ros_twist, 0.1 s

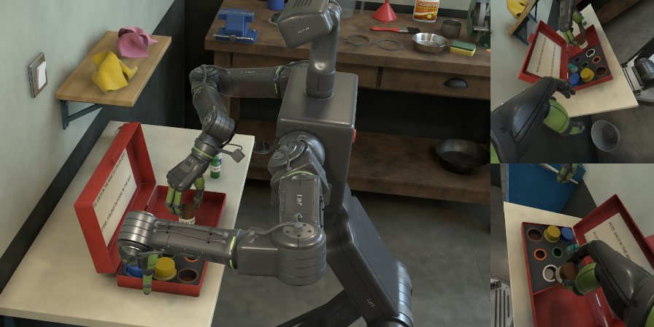R 311 91 957, 0 0 -100, 64 77 0, 33, tips 15 22 124, 24 69 126, 7 70 125, -10 43 56, -22 42 51. L 321 401 1003, 1 1 -100, -35 94 0, 63, tips 15 -8 125, 24 -85 126, 7 -86 126, -10 -40 66, -22 -39 60. Base. Camera -25 1432 1965, 12 -84 -53, -98 -17 5

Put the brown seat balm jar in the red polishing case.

right_twist: {linear: {x: -0.054, y: 0.170, z: -0.002}, angular: {x: -0.02, y: 0.03, z: 0.27}}
right_gripper: {position: 0.018}
right_thumb: {thumb_x: 0.000, thumb_y: 0.000, thumb_z: 0.000}
right_index: {index_x: 0.000, index_y: 0.000, index_z: 0.000}
right_middle: {middle_x: 0.000, middle_y: 0.000, middle_z: 0.000}
right_ring: {ring_x: 0.000, ring_y: 0.000, ring_z: 0.000}
right_little: {little_x: 0.000, little_y: 0.000, little_z: 0.000}
left_twist: {linear: {x: 0.000, y: 0.000, z: 0.000}, angular: {x: 0.00, y: 0.00, z: 0.00}}
left_gripper: {position: 0.063}
left_thumb: {thumb_x: 0.000, thumb_y: 0.000, thumb_z: 0.000}
left_index: {index_x: 0.000, index_y: 0.000, index_z: 0.000}
left_middle: {middle_x: 0.000, middle_y: 0.000, middle_z: 0.000}
left_ring: {ring_x: 0.000, ring_y: 0.000, ring_z: 0.000}
left_little: {little_x: 0.000, little_y: 0.000, little_z: 0.000}
cmd_vel: {linear: {x: 0.000, y: 0.000}, angular: {z: 0.00}}
